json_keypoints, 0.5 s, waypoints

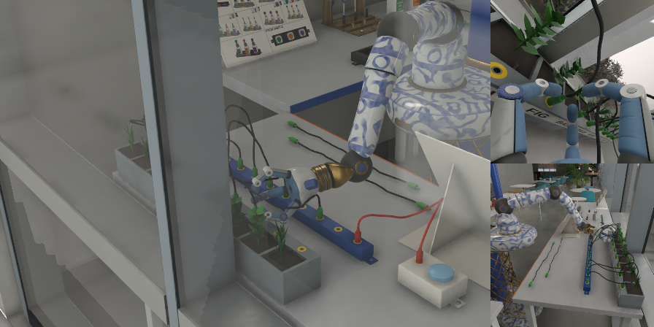R 787 126 121, 94 -30 -14, -19 -85 50, 33, tips 0 -26 132, 21 12 132, -21 12 132. Base. Camera 1643 1355 1013, -50 -73 -47, -81 58 -5
{"arm": {"points": [674.0, 162.1, 138.1, 792.4, 148.8, 108.1, 782.0, 103.6, 134.7], "thumb": [0.0, -25.6, 132.4], "index": [21.4, 12.2, 131.6], "middle": [-20.5, 12.3, 132.0]}, "base": [0.0, 0.0, 0.000]}

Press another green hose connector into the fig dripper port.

{"arm": {"points": [673.8, 162.9, 137.4, 792.5, 150.6, 106.8, 781.6, 103.3, 134.7], "thumb": [0.0, -26.1, 132.9], "index": [22.1, 12.7, 132.7], "middle": [-22.0, 12.8, 133.0]}, "base": [-0.1, 0.1, 0.001]}
